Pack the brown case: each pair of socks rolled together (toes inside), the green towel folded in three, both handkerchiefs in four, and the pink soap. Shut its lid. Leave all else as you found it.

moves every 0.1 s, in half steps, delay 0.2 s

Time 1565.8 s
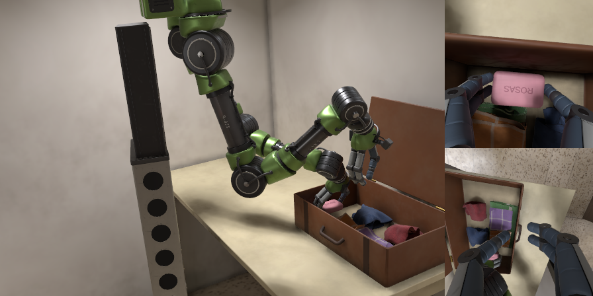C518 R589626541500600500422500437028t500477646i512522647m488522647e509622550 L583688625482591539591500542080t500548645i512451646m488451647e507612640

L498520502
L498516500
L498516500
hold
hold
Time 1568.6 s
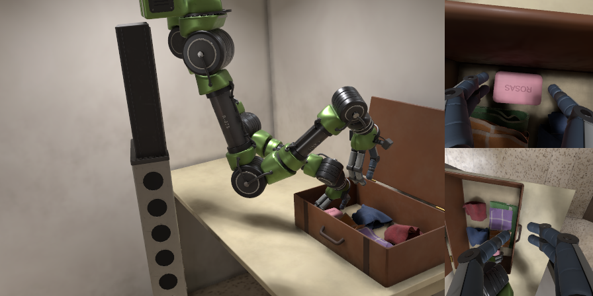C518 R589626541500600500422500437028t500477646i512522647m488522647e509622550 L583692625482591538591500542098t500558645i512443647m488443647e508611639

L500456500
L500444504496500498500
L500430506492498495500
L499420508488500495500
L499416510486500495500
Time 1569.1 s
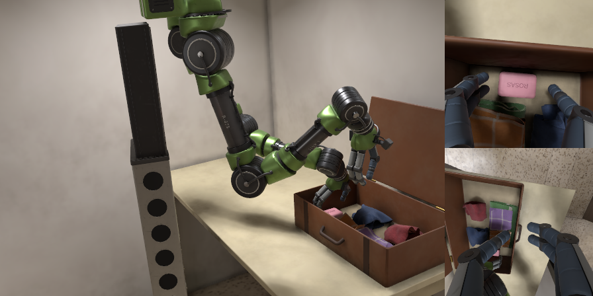C518 R589626541500600500422500437028t500477646i512522647m488522647e509622550 L584683625483591537591500542098t500558645i512443647m488443647e506612641

L499414512486500495500
L501414512486500495500
L501414512486500495500
L499416514485500493500
L496418530477500490500
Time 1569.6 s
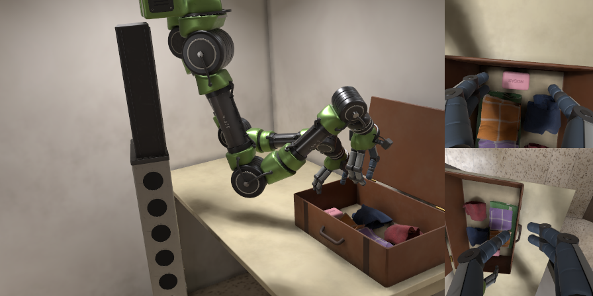C518 R589626541500600500422500437028t500477646i512522647m488522647e509622550 L584667626487595528591500542098t500558645i512443647m488443647e501616646

L490420551469500485500
L486420567461500483500
L484420575459500481500
L484422575457500480500
L484426571459500483500
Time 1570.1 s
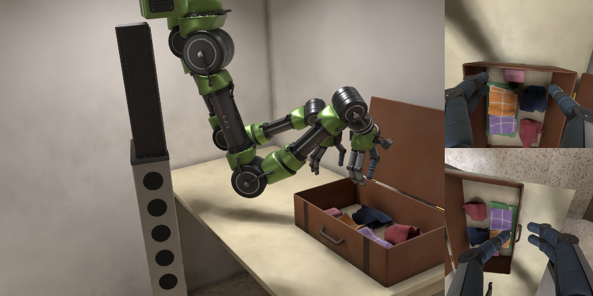C518 R589626541500600500422500437028t500477646i512522647m488522647e509622550 L583649635497600506591500542098t500558645i512443647m488443647e493621655

L488446551471500488500
L492470527485500493500
hold
hold
hold
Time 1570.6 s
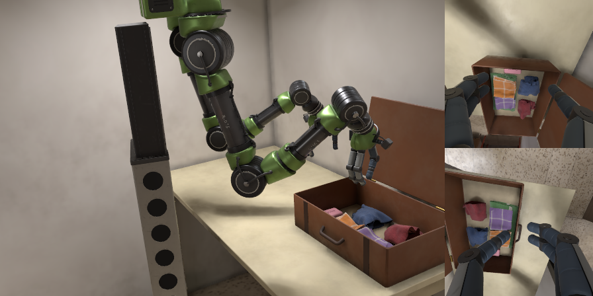C518 R589626541500600500422500437028t500477646i512522647m488522647e509622550 L581639644506599487591500542098t500558645i512443647m488443647e487623661

hold
L510478523492498497500t500491500i500509500m500508500
L521456542484498497500t500487500i500512500m500512500
L531438559476498494500t500487500i500512500m500512500
L535432565474498494500t500488500i500512500m500512500
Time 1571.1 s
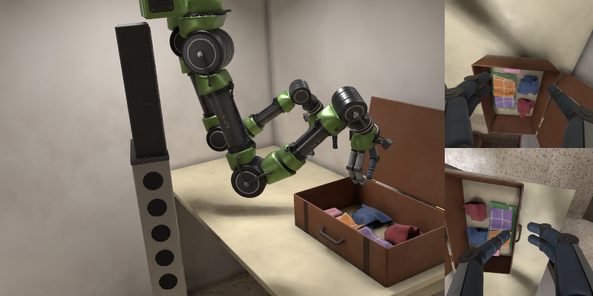C518 R589626541500600500422500437028t500477646i512522647m488522647e509622550 L582637645506599486591500542089t500554645i512447647m488447647e487623661

L535430567475498492500t500488500i500512500m500512500
L535430567475498492500t500488500i500512500m500512500
L533430565475500492500t500498500i500502500m500502500
L535430563474500494500t500494499i500505499m500505499
L542436554476498494500t500499500i500501500m500501500
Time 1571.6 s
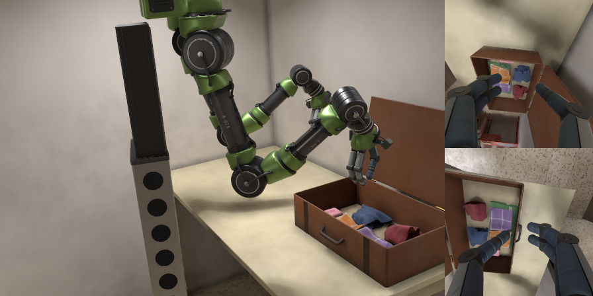C518 R589626541500600500422500437028t500477646i512522647m488522647e509622550 L590624658511594469590504543052t500535645i512465647m488465647e495620665

L551442544478498494500t500494499i500505499m500505499
L557448535480498496500t500499500i500503500m500503500
L560450531482498497500t500497500
L560450529482498497500t500492499i500506500m500506500
L560450529482498495500t500501501i500500501m500501501
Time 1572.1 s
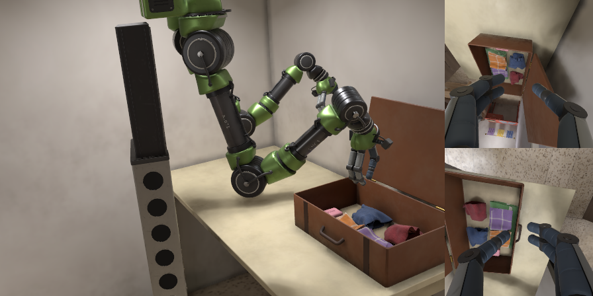C518 R589626541500600500422500437028t500477646i512522647m488522647e509622550 L601611668515587453590508543044t500531645i512469646m488469646e510614674

L560450529480498494500
L560452529482498497500m500498500
L565460517484498497500t500502500i500499500
L572470506486498499500
L577478494488498499500
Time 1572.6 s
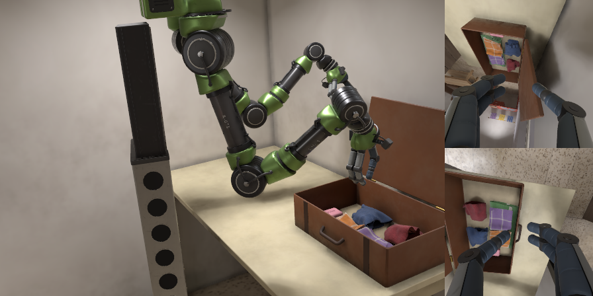C518 R589626541500600500422500437028t500477646i512522647m488522647e509622550 L613602673517581443590511543044t500531646i512470647m488470647e519608679

L573484490490498499500
L551488492
L526492496
hold
hold
